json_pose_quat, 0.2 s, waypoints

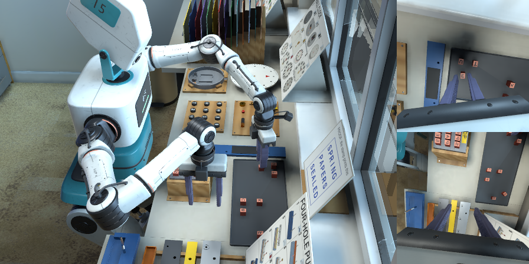R 380 -320 949, 0 0 -100, 100 1 0, 70. L 545 17 808, 0 0 -100, 32 -95 0, 28. Base. Camera 518 -1254 1958, -12 77 -62, 99 12 -5
{"right": {"position": [0.380, -0.320, 0.949], "rotation": [0.001, 0.704, 0.710, 0.001], "gripper": 0.070}, "left": {"position": [0.545, 0.017, 0.808], "rotation": [0.002, 0.987, 0.163, -0.002], "gripper": 0.028}, "base": [0.000, 0.000, 0.000]}

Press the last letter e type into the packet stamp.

{"left": {"position": [0.545, 0.017, 0.812], "rotation": [0.002, 0.941, 0.340, -0.001]}}
